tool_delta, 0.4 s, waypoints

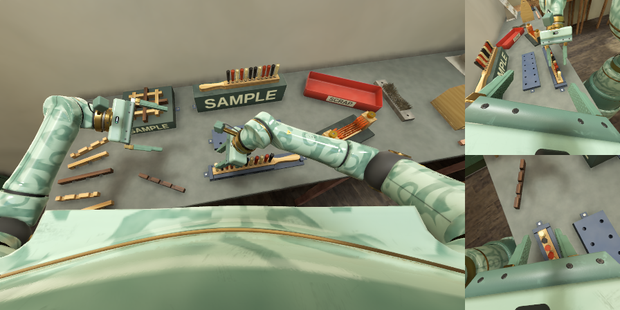R -42 548 261, -56 83 3, 4 0 100, 49. L -212 436 303, 89 44 9, -10 38 -92, 110. Camera 677, 0 90 45, 100 0 0

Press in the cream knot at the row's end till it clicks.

R470524418500499500511 L500501500500500500500
